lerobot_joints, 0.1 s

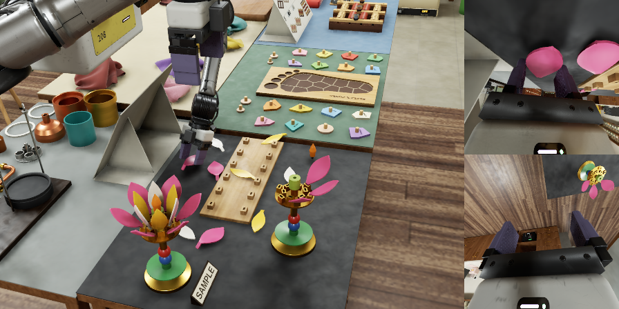R joints 111 64 -86 101 104 -110 40, 469 -389 650, 0 0 -100, 0 100 0, 94. L joints 30 52 -106 106 46 -29 -42, 163 199 35, -16 -44 -89, 94 -33 -1, 52. Torso joints 555. Base. Camera 761 -1086 975, -28 78 -55, 95 31 -5
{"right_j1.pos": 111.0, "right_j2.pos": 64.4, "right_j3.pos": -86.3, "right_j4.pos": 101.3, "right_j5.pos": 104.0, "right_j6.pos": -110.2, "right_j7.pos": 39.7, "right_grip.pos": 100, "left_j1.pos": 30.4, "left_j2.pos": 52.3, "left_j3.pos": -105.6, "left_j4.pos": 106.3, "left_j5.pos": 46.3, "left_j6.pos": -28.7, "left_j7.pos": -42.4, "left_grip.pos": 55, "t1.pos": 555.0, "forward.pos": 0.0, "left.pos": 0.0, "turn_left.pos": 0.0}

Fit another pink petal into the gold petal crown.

{"right_j1.pos": 111.1, "right_j2.pos": 64.3, "right_j3.pos": -86.3, "right_j4.pos": 101.1, "right_j5.pos": 103.9, "right_j6.pos": -110.3, "right_j7.pos": 39.6, "right_grip.pos": 100, "left_j1.pos": 32.5, "left_j2.pos": 52.0, "left_j3.pos": -101.8, "left_j4.pos": 111.6, "left_j5.pos": 48.2, "left_j6.pos": -37.8, "left_j7.pos": -34.1, "left_grip.pos": 49, "t1.pos": 555.0, "forward.pos": 0.0, "left.pos": 0.1, "turn_left.pos": 0.0}
